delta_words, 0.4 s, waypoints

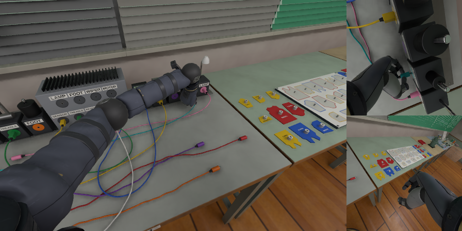R 488 206 144, -20 97 16, 64 0 77, 13, tips 15 27 125, 15 67 126, 7 43 74, -10 40 66, -22 39 60. L 101 454 642, 52 52 67, 53 -82 22, 1, tips 17 -37 105, 18 -62 107, 6 -45 63, -10 -43 56, -22 -42 51. Base. Head 20 43. Camera 1296, 0 68 74, 100 0 0

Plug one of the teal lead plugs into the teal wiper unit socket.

R away 1 close 1t500501499i500499500m500500500r500500500l500500500 L left 3 up 1 away 5 tipaway 0 close 1t502488494i502512494m500500500r500500501l501500500
